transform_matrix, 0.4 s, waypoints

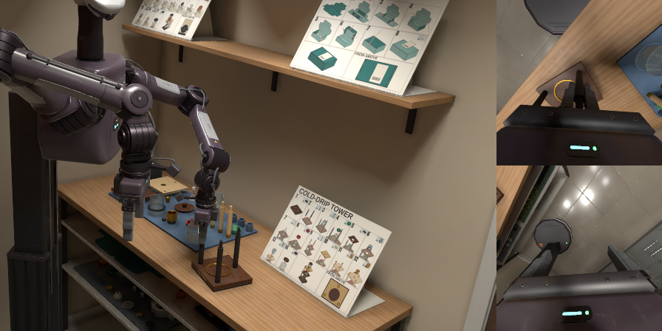R 269 -397 415, 0 0 -100, 0 -100 0, 110. L 395 147 116, 0 0 -100, 9 100 0, 17. Base. Camera 502 -1574 997, 1 94 -33, 99 2 10
right matrix: 1.000 -0.001 -0.003 0.269 -0.001 -1.000 0.002 -0.397 -0.003 -0.002 -1.000 0.415; gripper: 0.110
left matrix: -0.996 0.092 0.003 0.395 0.092 0.996 -0.001 0.147 -0.003 0.000 -1.000 0.116; gripper: 0.017
base: 0.000 0.000 0.000

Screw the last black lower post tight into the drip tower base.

right matrix: 1.000 0.000 -0.001 0.269 0.000 -1.000 0.001 -0.397 -0.001 -0.001 -1.000 0.416
left matrix: -0.995 0.102 0.001 0.394 0.102 0.995 0.000 0.148 -0.001 0.000 -1.000 0.115; gripper: 0.027
